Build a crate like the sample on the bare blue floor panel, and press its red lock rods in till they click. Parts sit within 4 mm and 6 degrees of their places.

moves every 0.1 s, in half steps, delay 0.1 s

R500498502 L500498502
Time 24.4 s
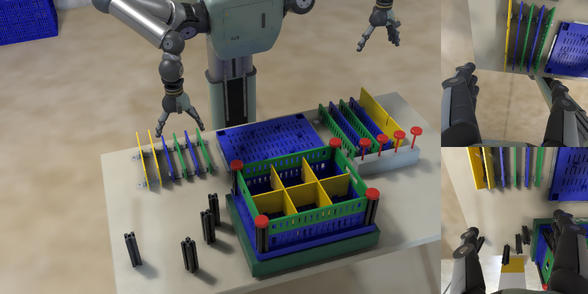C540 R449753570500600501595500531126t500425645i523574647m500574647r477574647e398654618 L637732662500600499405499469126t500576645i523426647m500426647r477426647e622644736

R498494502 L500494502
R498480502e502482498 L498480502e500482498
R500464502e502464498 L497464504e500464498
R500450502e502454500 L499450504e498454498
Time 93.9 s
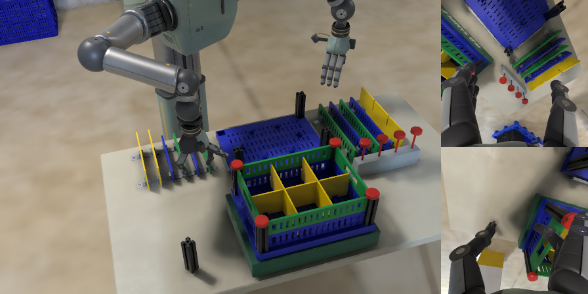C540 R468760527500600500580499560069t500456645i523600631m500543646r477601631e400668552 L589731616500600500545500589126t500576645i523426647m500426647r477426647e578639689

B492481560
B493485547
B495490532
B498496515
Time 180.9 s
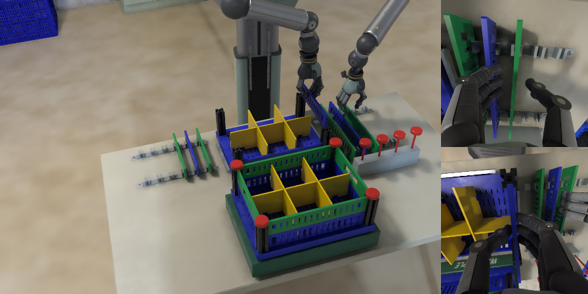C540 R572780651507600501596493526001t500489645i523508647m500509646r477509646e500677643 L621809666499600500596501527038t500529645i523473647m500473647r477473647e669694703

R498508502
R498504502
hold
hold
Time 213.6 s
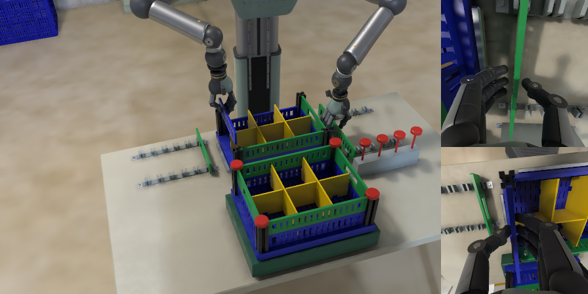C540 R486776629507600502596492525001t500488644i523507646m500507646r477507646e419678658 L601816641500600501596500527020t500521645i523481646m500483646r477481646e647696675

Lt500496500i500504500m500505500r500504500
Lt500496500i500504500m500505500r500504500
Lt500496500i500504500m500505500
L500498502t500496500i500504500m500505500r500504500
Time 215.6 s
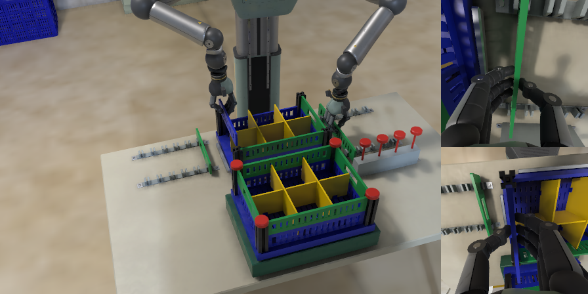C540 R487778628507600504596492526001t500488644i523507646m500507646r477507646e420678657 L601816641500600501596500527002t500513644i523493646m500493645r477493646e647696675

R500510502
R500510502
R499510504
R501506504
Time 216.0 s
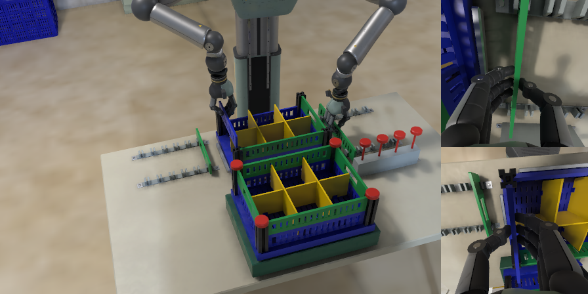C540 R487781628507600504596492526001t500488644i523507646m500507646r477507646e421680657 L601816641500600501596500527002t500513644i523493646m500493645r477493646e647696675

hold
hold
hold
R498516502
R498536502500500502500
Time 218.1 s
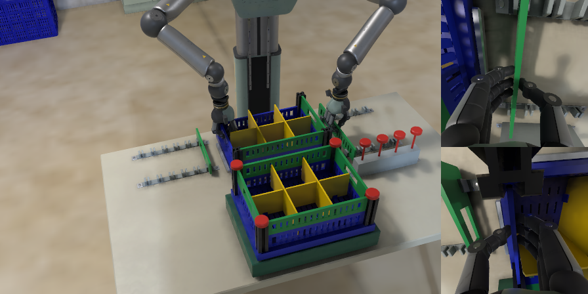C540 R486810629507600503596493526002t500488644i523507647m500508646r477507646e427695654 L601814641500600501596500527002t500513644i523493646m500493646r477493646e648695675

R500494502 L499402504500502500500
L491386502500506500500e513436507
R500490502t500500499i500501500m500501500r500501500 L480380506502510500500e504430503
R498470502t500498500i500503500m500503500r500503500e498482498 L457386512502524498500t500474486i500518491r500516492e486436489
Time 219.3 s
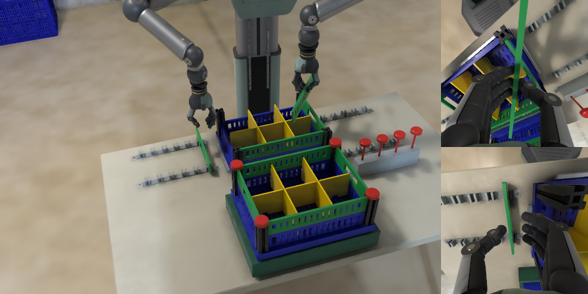C540 R461799632500600501596500526026t500477645i523521647m500521646r477521647e410688666 L561771651499600504586503450002t500512644i523493646m500493646r477493646e625669661

R496552501 L399496525503560505500e405492467
R502524502 L401494527501560504500e405496473
R501506504 L398494529501560504500e404496479
R501498504 L407500526501554504500e409500486
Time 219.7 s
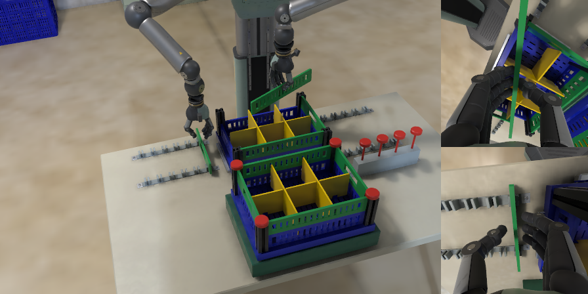C540 R460809631499600501596501527026t500477645i523521647m500521646r477521647e412691665 L541771655498600506560506420002t500512644i523493646m500493646r477493646e609668656

L422508521501544504500e420504492
L450522515501530504500
L476530507499516504500
L493520503500506502500
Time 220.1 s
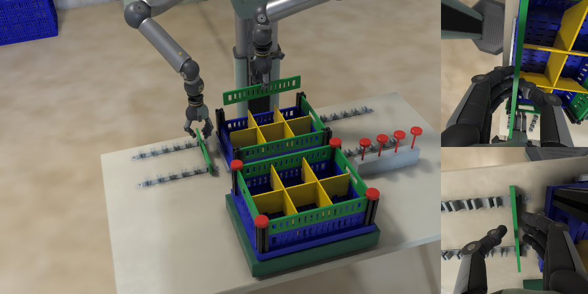C540 R459809632499600500596500527026t500477645i523521647m500521646r477521647e411691665 L523773660498600508529508405002t500512644i523493646m500493646r477493646e592669653

hold
hold
hold
hold
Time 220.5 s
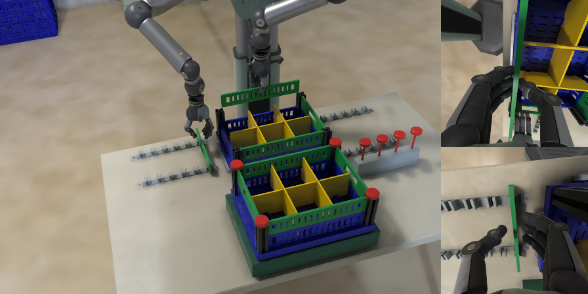C540 R460809632499600500596501527026t500477645i523521647m500521646r477521647e411691665 L522776660497600508526508404002t500512644i523493646m500493646r477493646e591671653

hold
L504498503
L505498503
Lt500475486r500517491
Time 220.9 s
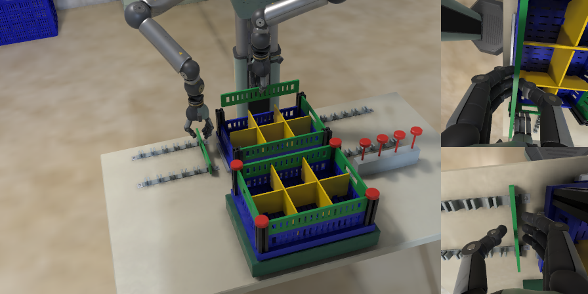C540 R459809632499600501596500527026t500477645i523521647m500521646r477521647e411691665 L522776660497600508527508404002t500512644i523493646m500493646r477493646e591671653

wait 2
L502500502
L500504502
L500508500
L502508500
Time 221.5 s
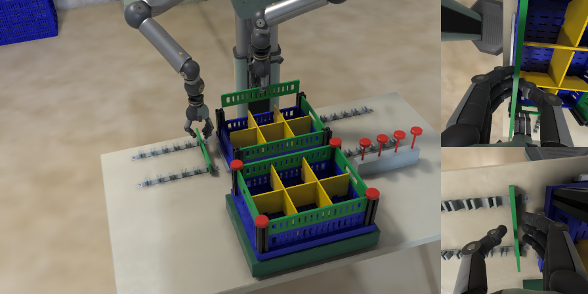C540 R459809632499600500596501527026t500477645i523521647m500521646r477521647e411691665 L522777660497600508527508404002t500513644i523493646m500493646r477493646e590672653

L502508502
L502508502
L502508502
L502508502
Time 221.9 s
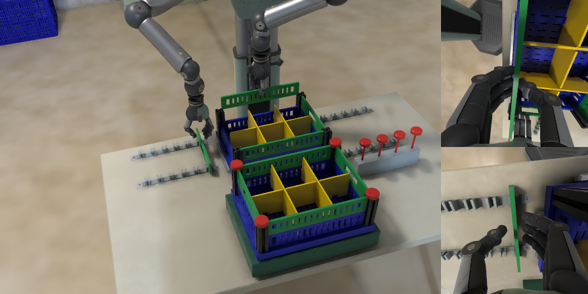C540 R459809632499600501596501527026t500477645i523521647m500521646r477521647e411691665 L522779660497600508527508404002t500513644i523493646m500493646r477493646e590673653

L502508502
L502510502
L502506502
hold
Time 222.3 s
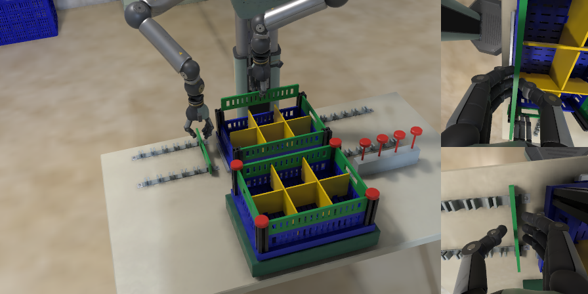C540 R459809632499600500596501527026t500477645i523521647m500521646r477521647e411691665 L522781660497600508527508404002t500513644i523493647m500493646r477493646e590675653

hold
R504512503t500502500i500498500m500499500r500498500 L504514503
R506526501500498500500t500505500i500495500m500496500r500495500 L504530503
R504530501t500505500i500495500 L502540502
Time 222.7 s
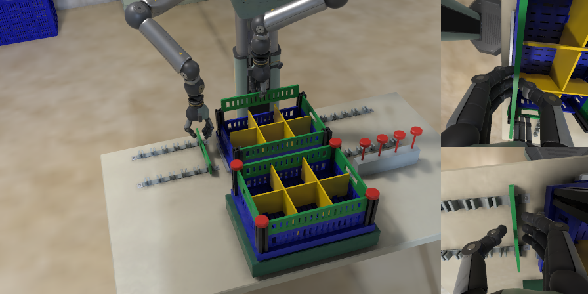C540 R460810632499600500596500526025t500478645i523521647m500521646r477521647e412692665 L522783660497600508527508404002t500513644i523493647m500493646r477493646e590676653

R504526501t500505500i500495500m500496500r500495500 L502540500
R502516502t500505500i500495500m500496500r500495500 L502532502
Rt500505500i500495500m500496500r500495500 L503524505
Rt500505500i500495500m500496500r500495500 L503518505
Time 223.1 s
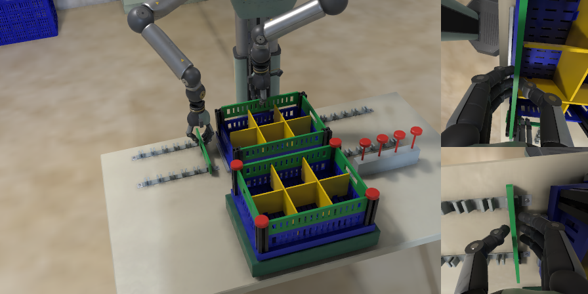C540 R460816631499600501596500527014t500484645i523514647m500516646r477514647e414695664 L522792660497600508527508404002t500513644i523493646m500493646r477493646e588683652

Rt500505500i500495500m500496500r500495500 L503514505
Rt500505500i500495500m500496500r500495500 L504508503t500476487i500519490m500516492
Rt500501500i500497500m500496500r500495500
Ri500500499m500495500r500500499
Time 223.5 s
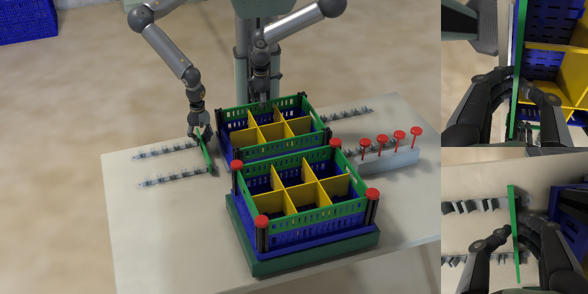C540 R460816632499600501596500527006t500487646i523510647m500511646r477510647e414695664 L522795660497600508527508404002t500513644i523493646m500493646r477493646e588684652

Rt500500499m500495500
Rt500503499i500498499m500500499r500498499
Rt500514494i500492498m500495498r500492498
Rt500525487i500487495m500489495r500486495
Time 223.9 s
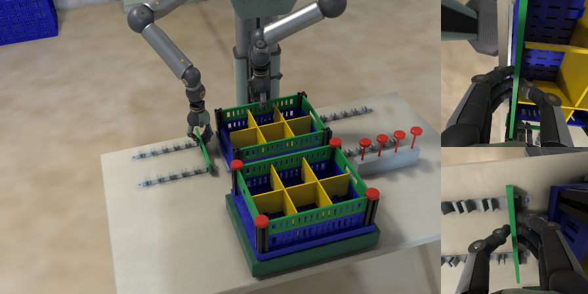C540 R460816632499600501596500527005t500486646i523510646m500509647r477510646e414695664 L522795660497600508527508404002t500513644i523493646m500493646r477493646e588684652

Rt500531481i500483492m500484492r500482492
Ri500483492
Rt500529482
Rm500485493
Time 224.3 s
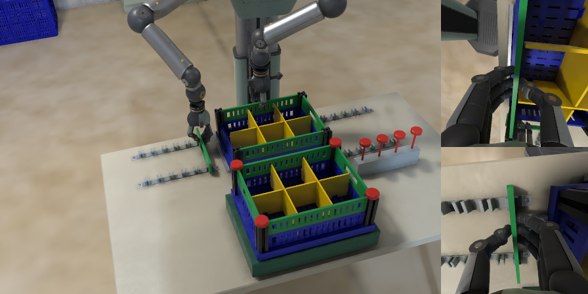C540 R460816632500600501596500527002t500489645i523509646m500508646r477508647e414695664 L522795660497600508527508404002t500513644i523493646m500493646r477493646e588684652

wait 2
R504476503 Lt500487495i500510496m500508497r500509496
R504450503e494470501 L504498503t500499500i500501500m500501500r500501500
R506426501e489458504 L504496503t500501500i500499500m500499500r500499500
R512408502e486460509 L504496503
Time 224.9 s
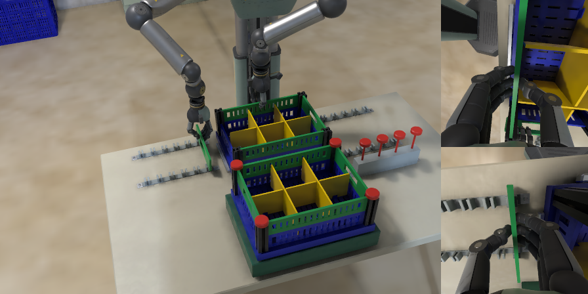C540 R460809632499600500596500527002t500489645i523508646m500508646r477508647e413692664 L522794660497600508527508404004t500514644i523492647m500492646r477492646e588684652

R526392501e491460506 L504494503t500500499i500499499m500499499r500499499
R539386498500500498500e503454496 L504490501t500500499e500498498
R562396496503500496500 L506470499t500504500i500495500m500495500r500495500e506476499
R579408493503500495500 L517452497t500509500i500489500m500490500r500489500
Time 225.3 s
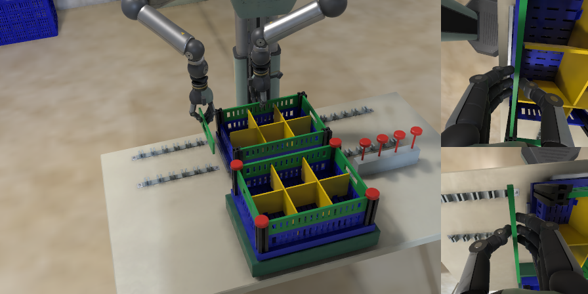C540 R467786631501600500596499527002t500489645i523508646m500508646r477508647e410682666 L523793660498600508527508404007t500516644i523491646m500491645r477491646e588683652

R585430494 L553448490498500500500m500490501r500490501
R579454493501500496500 L590454479496500499500t500505501
R560484496501500496500 L614464472t500501501
R535508497t500528483i500483492r500482491 L624472470496500499500t500499500e605464525
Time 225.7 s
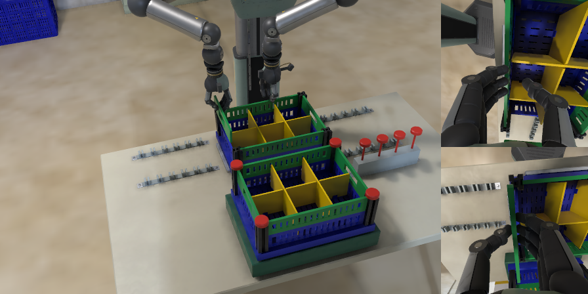C540 R485774629504600502596496527002t500489645i523508646m500508646r477508647e420676657 L540782655498600505527506404025t500523645i523480646m500481646r477481647e606673654

R514512501500500498500e514502489 L622476471r500499500e604466533
R504504503 L620476473496500497500t500499500e602470539
L620478473e597474546
L622478471496500497500
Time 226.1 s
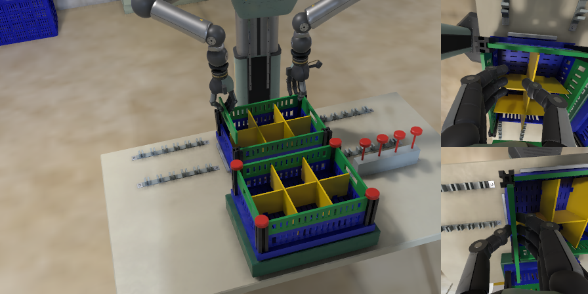C540 R486776628505600502596495527002t500489645i523508646m500508646r477508647e421677656 L567777648499600503527503404024t500522645i523480646m500481646r477480647e628666663

L618476470
L609478473496500499500
L584484480
L556488487498500498500
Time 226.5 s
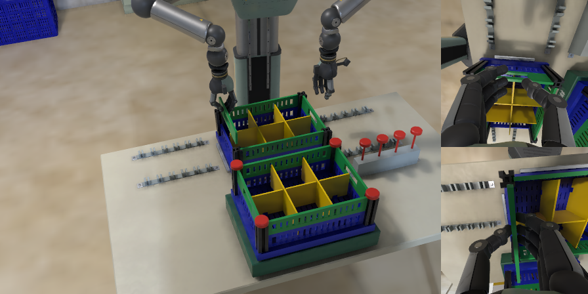C540 R487776628505600502596495527002t500489645i523508646m500508646r477508647e421677657 L588773642499600500527500404024t500522645i523480646m500481646r477480647e643663673

L527494495
hold
hold
hold
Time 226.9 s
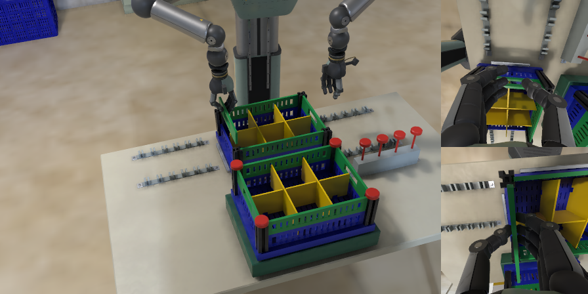C540 R487776628505600502596495527002t500489645i523508646m500508646r477508647e421677657 L593772641500600500527500404024t500522645i523480646m500481646r477480647e647663676

hold
hold
hold
L498498502
Rt500528484i500482491r500481490
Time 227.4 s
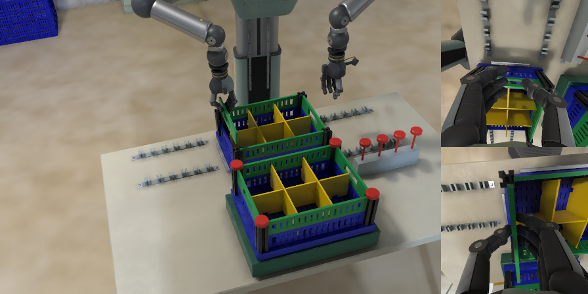C540 R487776628505600502596495527002t500489645i523508646m500508646r477508647e421677656 L593772641500600500527500404024t500522645i523480646m500481646r477480647e647663676

hold
hold
R500500502
R496504501502500500500
R494506501502500498500
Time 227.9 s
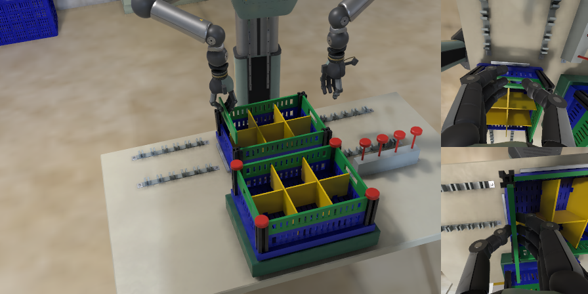C540 R487776628505600502596495527002t500489645i523508646m500508646r477508646e421677656 L593772640500600500527500404024t500522645i523480646m500481646r477480647e647663676

R496506501
R496508501
R498508502
R500508502500500500500
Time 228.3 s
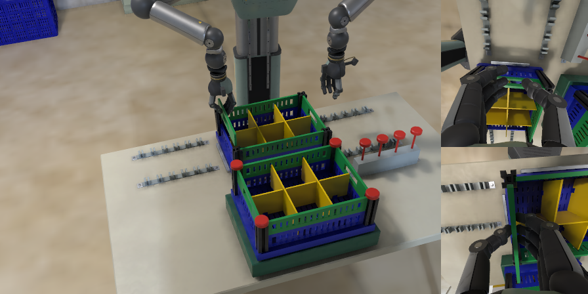C540 R485778628506600504596494527002t500489645i523508646m500508646r477508646e421678657 L593772640500600500527500404024t500522645i523480646m500481646r477480647e647663676

R502508502
R502508502
R500508502
R500506502
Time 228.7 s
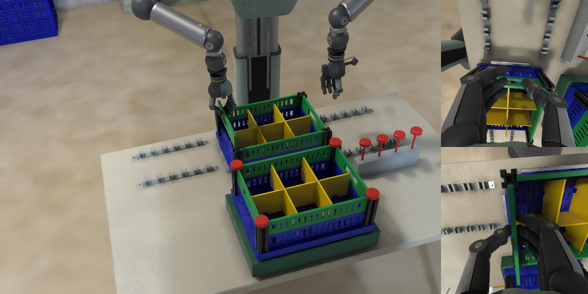C540 R485780628506600504596494527002t500489645i523508646m500508646r477508646e421679657 L593772640500600500527500404024t500522645i523480646m500481646r477480647e647663676

hold
hold
hold
R502488502
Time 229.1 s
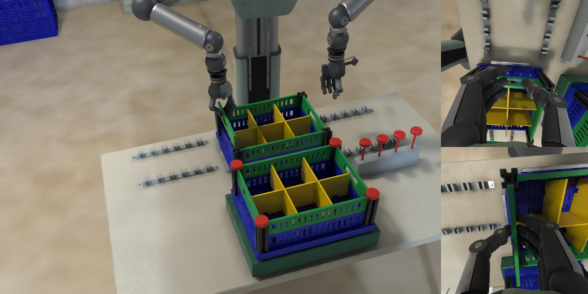C540 R485781628506600503596494527002t500489645i523508646m500508646r477508646e421680657 L593772641500600500527500404024t500522645i523480646m500481646r477480647e647663676

R500478502
R500474502
R502476502t500527485
R502484502
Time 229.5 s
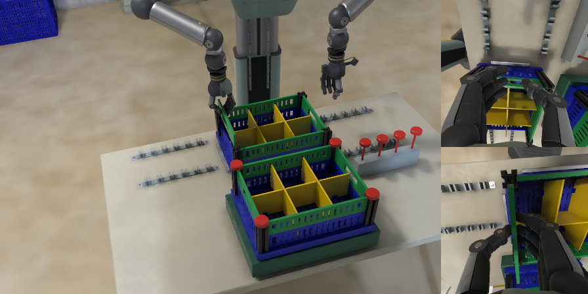C540 R485777628506600504596494527002t500489645i523508646m500508646r477508646e420678657 L593772640500600500527500404024t500522645i523480646m500481646r477480647e647663676

hold
hold
hold
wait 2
R500498502
